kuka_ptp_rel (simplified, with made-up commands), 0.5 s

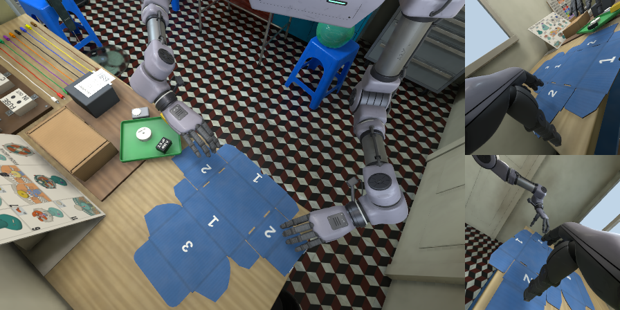R joints -37 38 135 77 -46 -57, 273 -184 910, 19 38 -91, 41 81 42, 96, tips 15 -12 123, 26 105 124, 5 106 125, -16 106 122, -40 102 103. L joints -3 8 106 57 -73 -61, 437 156 850, 16 -30 -94, -45 83 -34, 96, tips 15 12 123, 26 -105 124, 5 -106 125, -16 -106 122, -40 -102 103. Torso joints 522. Base. Camera 595 -50 1506, -45 -5 -89, -23 97 6

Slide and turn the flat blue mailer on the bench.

R: PTP_REL {A1 0.15, A2 -0.46, A3 0.00, A4 -0.22, A5 -0.38, A6 0.00}
L: PTP_REL {A1 0.04, A2 0.19, A3 -0.01, A4 0.13, A5 0.03, A6 0.03}
SET_base({forward 49.5, left 102.3, turn_left -13.85})
